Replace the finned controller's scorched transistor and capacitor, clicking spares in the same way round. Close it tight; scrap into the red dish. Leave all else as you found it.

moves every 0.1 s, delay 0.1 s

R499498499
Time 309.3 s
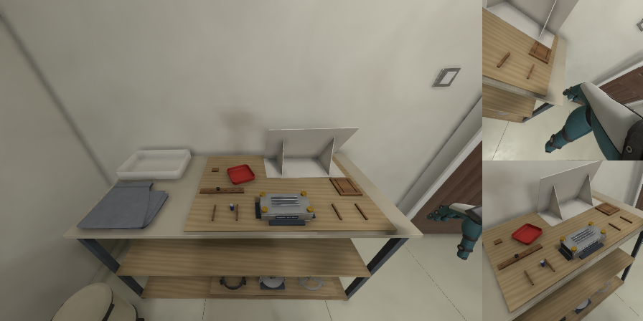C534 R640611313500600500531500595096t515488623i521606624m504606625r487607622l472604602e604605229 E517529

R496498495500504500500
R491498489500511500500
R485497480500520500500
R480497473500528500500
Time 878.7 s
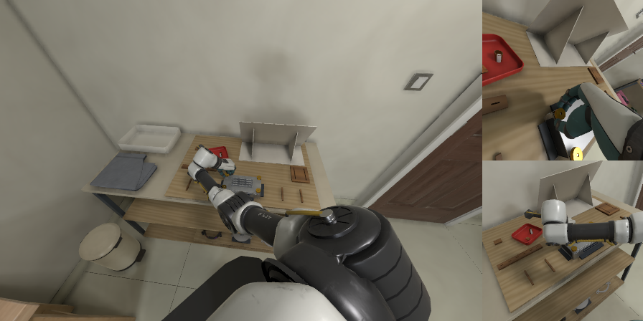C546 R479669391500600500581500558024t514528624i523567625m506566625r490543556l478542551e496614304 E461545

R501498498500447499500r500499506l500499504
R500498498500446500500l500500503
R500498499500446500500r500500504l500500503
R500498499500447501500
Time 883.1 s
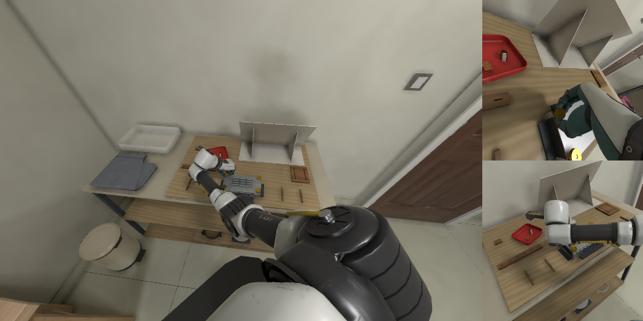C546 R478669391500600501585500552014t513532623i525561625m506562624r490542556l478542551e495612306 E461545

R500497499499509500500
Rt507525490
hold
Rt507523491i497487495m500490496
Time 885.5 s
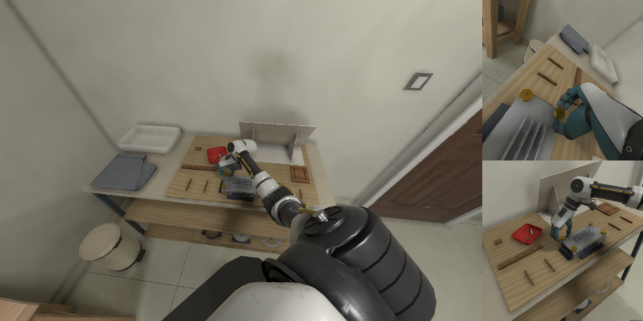C546 R479669391500600501401500513031t515524625i524570626m506570625r490541566l479539559e528614315 E461545

R499496498499476500500
hold
R501498497500498500500
hold
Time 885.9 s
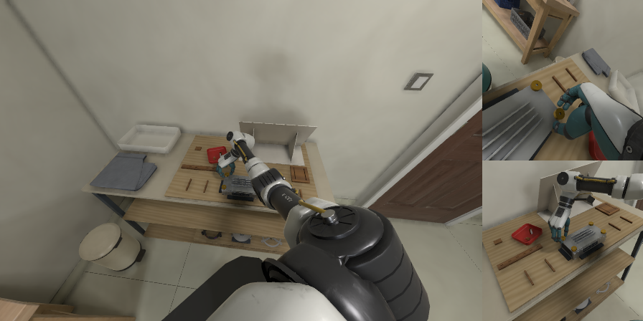C546 R479669391500600500402500479031t515524625i524570626m506570625r490541566l479539559e520605323 E461545

hold
hold
R499497498500501500500t500506500i500493500m500495500
R499497498500502500500
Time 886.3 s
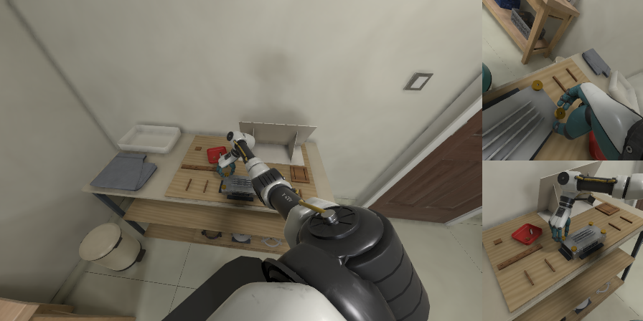C546 R479669391500600500402500479031t515524625i524570626m506570625r490541566l479539559e520605323 E461545

R500498498500504500500t500506500i500493499m500495500
R501498498500505500500t500505500i500496499m500495500
R500498498500507500500t501512497i499492498m500495498r500500499l500500499
R500498498500512500500t503524491i497486496m500490495r500500497l501500497
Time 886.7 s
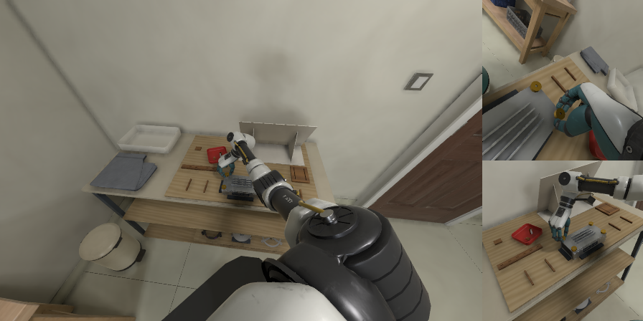C546 R479669391500600500401500484019t514529625i524563626m506564625r490541566l479539559e521607322 E461545

R500499498500525500500t504529487i497484494m499488494
R500498498501539500500t504523491i498487495m499491496r500500497l501501497
R500498498501548500500t504516494i498489496m500494497r500500497l501500497
R499498498501551500500t505519493i497488496m500493497l500500498
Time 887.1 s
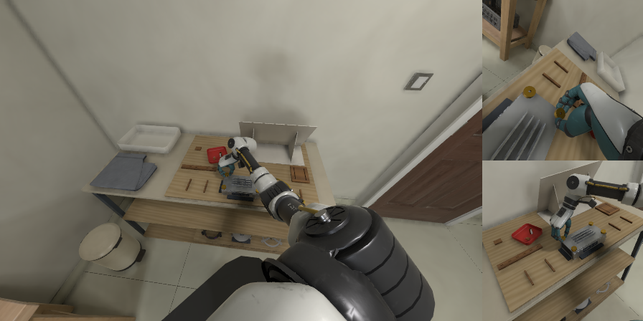C546 R479669390500600500401501516015t513532624i524562625m506562624r490541562l479539556e528615314 E461545

R499498498500552500500t505522492i497486495m500491496r500500497l500500498
R499497498500552500500t505523491l500500498
R499498498501552500500t505524491i498485495m500490496r500501497l500501498
R499498498501552499500t506523491l500501498
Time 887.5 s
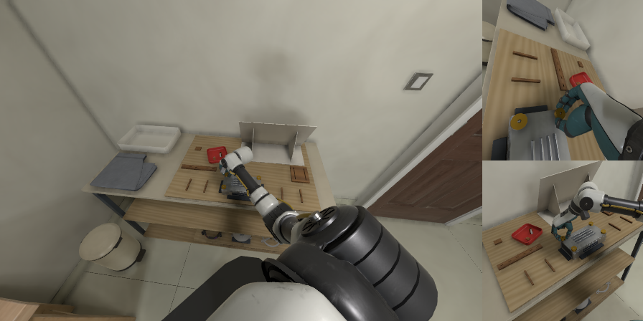C546 R479669390500600499435501576015t513532624i524563625m506562624r491540559l479539553e528624301 E461545

R499497498500553499500
R498498499500556499500i497486495m499491496r499501499l500501499
R498498499500559499500t505522492
R498498499500559499500
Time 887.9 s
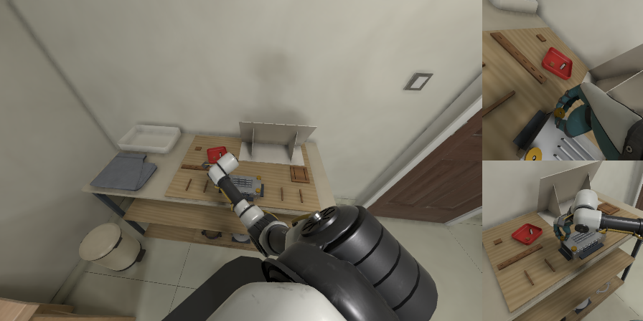C546 R479669390499600499503501600015t514532624i524563626m507562624r490542557l479541552e515626294 E461545

R498498499500558499500t505521492r500501499
R499497499500553499500
R499497499500545499500
R499497500499540499500t505523492l500501500
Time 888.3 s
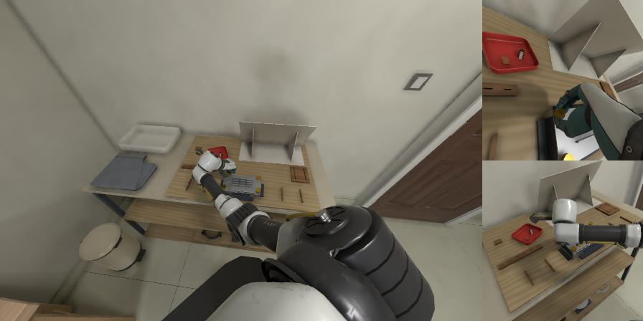C546 R479669391499600501573501569015t514532624i524562625m506562624r490543556l478541551e499618302 E461545

R499497499499529499500
hold
hold
hold
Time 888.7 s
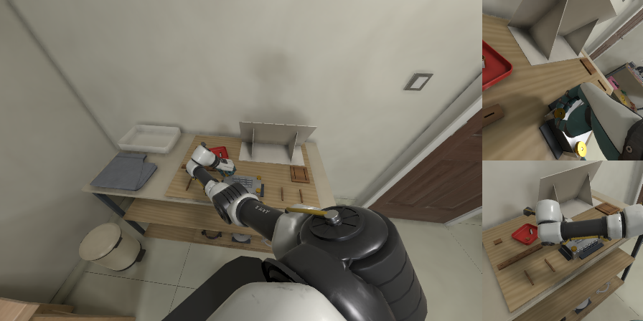C546 R479669391500600501594500535015t514532624i524562625m506562624r490543556l478542551e491606310 E461545

R500497499499498500500t504515495i498491497m500495498
R500497499500494500500t501504499i500498499m500499499
R500497499500481500500t500498500i500501500m500501500
R500498498500468500500t500497500i500503500m500503500
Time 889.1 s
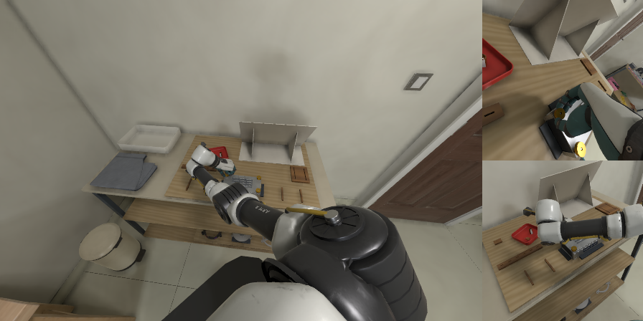C546 R479669391500600500591500541017t514531624i524564625m506563624r490543556l478542551e493610308 E461545

R500498498500458500500t500494500i500506500m500506500r500500501l500500501
R500498498500453500500t500494500i500506500m500507500r500500503l501498503
R501498498500449500500t501496500i500504500m500506501r500499503l501497504
R501499498501447500500i500501500m500501501r500498506l500499504
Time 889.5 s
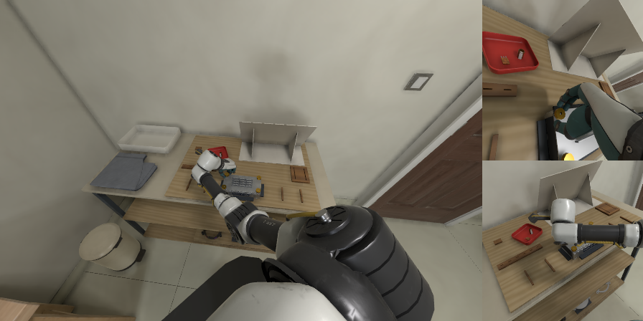C546 R478669391500600499553501585030t514525624i524570626m506570624r490543558l478541553e505622297 E461545

R501499499501446500500r500499504l500500503
R500499499500446500500r500500504l500500503
R500498499500447500500r500500502
R501498499500447501500r500500502l500500502
